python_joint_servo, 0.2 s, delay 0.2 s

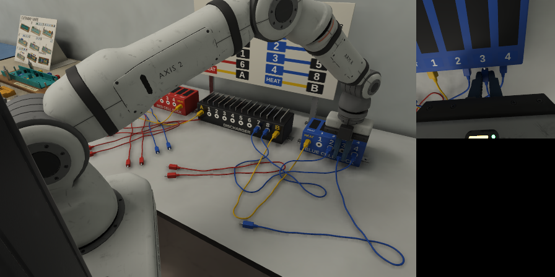R joints 74 65 64 0 51 -29, 248 -663 811, 0 0 -100, -71 -70 0, 12. Torso joints 533. Base. Camera -309 -173 1316, 82 -15 -56, -21 -98 -4
arm.servo_j([1.295, 1.134, 1.120, 0.003, 0.890, -0.503])
arm.gripper.move(0.012)
torso.move(0.533)
base.move(0.000, 0.000, 0.000)

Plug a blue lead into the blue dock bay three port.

arm.servo_j([1.286, 1.163, 1.054, 0.002, 0.927, -0.494])
arm.gripper.move(0.000)
